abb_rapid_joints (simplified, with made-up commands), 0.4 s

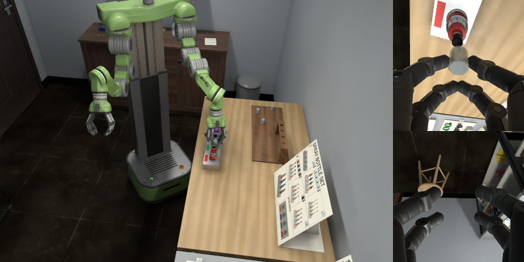R joints 32 -3 78 64 54 -140 -37, 522 -470 288, 43 -26 -87, 52 85 0, 40, tips 18 -28 146, 18 28 147, -18 28 146, -18 -28 146. L joints -14 53 32 17 35 -107 -63, 734 27 182, 23 -7 -97, 36 93 2, 19, tips 18 17 145, 18 -18 146, -18 -6 146, -18 5 147. Torso joints 743. Base. Camera 1704 -651 1254, -66 38 -65, 49 87 2
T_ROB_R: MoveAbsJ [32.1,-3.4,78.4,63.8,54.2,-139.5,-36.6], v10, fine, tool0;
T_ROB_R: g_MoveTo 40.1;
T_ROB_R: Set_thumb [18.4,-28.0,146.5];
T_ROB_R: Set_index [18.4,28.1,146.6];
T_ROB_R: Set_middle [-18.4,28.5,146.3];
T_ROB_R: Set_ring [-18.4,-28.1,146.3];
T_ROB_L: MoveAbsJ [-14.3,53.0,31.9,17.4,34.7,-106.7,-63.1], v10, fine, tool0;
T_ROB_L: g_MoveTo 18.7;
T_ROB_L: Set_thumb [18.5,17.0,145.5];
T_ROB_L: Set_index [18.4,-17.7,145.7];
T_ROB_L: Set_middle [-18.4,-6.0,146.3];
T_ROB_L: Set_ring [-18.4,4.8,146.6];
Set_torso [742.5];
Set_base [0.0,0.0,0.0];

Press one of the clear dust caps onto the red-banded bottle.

T_ROB_R: MoveAbsJ [32.1,-3.3,78.3,63.8,54.1,-139.5,-36.6], v10, fine, tool0;
T_ROB_R: g_MoveTo 40.4;
T_ROB_R: Set_middle [-18.4,28.3,146.3];
T_ROB_R: Set_ring [-18.4,-27.9,146.3];
T_ROB_L: MoveAbsJ [-14.4,47.9,34.5,19.3,34.4,-106.1,-63.4], v60, fine, tool0;
T_ROB_L: g_MoveTo 2.3;
T_ROB_L: Set_thumb [18.5,-8.8,132.5];
T_ROB_L: Set_index [18.4,19.0,125.6];
T_ROB_L: Set_middle [-18.4,31.6,120.1];
T_ROB_L: Set_ring [-18.4,-32.3,119.5];
